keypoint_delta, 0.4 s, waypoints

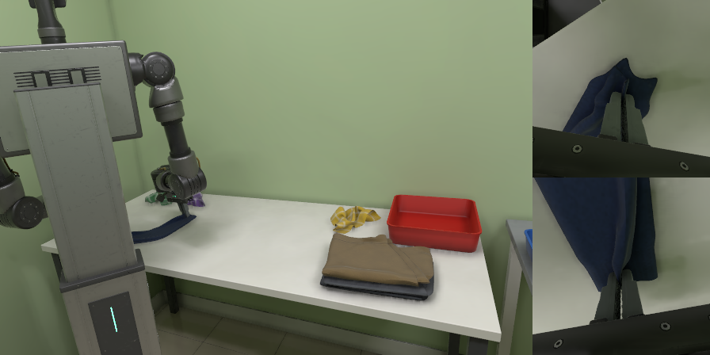R -405 612 1509, 14 98 16, -87 4 49, 5. L -672 613 1324, 4 100 1, -43 1 90, 4. Base. Camera 636, -2 30 95, 100 8 0

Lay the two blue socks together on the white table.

R497500502534499481465502520 L498500503483501536518500464 B500500500
